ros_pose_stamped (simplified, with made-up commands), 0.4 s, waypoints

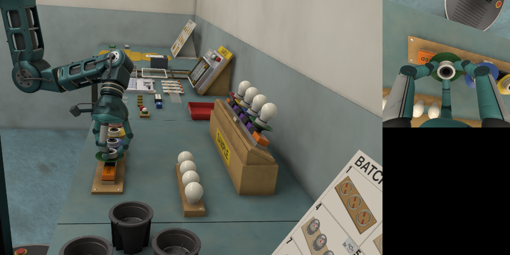R 365 -101 877, -1 0 -100, 8 100 -1, 36, tips 0 -26 153, 23 13 153, -23 13 153. Base. Camera 612 -1066 1318, -2 94 -34, 100 5 7
pose: {position: {x: 0.3650, y: -0.1009, z: 0.8767}, orientation: {x: -0.041, y: -0.999, z: 0.003, w: 0.004}}
gripper: {position: 0.0363}
thumb: {thumb_x: 0.0000, thumb_y: -0.0262, thumb_z: 0.1527}
index: {index_x: 0.0228, index_y: 0.0132, index_z: 0.1531}
middle: {middle_x: -0.0232, middle_y: 0.0134, middle_z: 0.1530}
base: {forward: 0.0000, left: 0.0000, turn_left: 0.000}

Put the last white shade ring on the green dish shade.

pose: {position: {x: 0.3645, y: -0.1014, z: 0.8792}, orientation: {x: -0.041, y: -0.999, z: 0.013, w: 0.019}}
gripper: {position: 0.0491}
thumb: {thumb_x: 0.0000, thumb_y: -0.0356, thumb_z: 0.1526}
index: {index_x: 0.0306, index_y: 0.0176, index_z: 0.1527}
middle: {middle_x: -0.0313, middle_y: 0.0180, middle_z: 0.1530}
base: {forward: 0.0001, left: 0.0000, turn_left: 0.000}
